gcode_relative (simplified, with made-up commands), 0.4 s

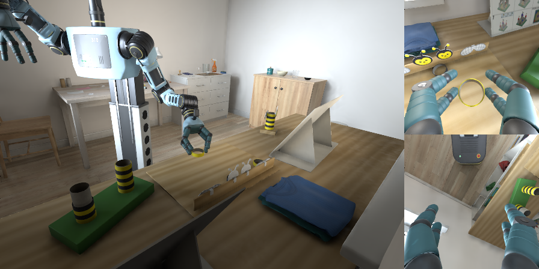R 474 29 425, 0 0 -100, 0 100 0, 112, tips 19 -66 131, 19 66 131, -19 66 131, -19 -66 131. L 272 588 115, 64 46 -62, 58 -81 0, 47, tips 19 31 131, 19 -32 131, -19 -32 131, -19 32 131. Base. Camera 959 823 478, -88 -28 -39, -32 95 3

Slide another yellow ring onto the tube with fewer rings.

T2 G91 G1 X82.2 Y-42.8 Z23.8 A0.0 B0.0 C0.0 S47.2
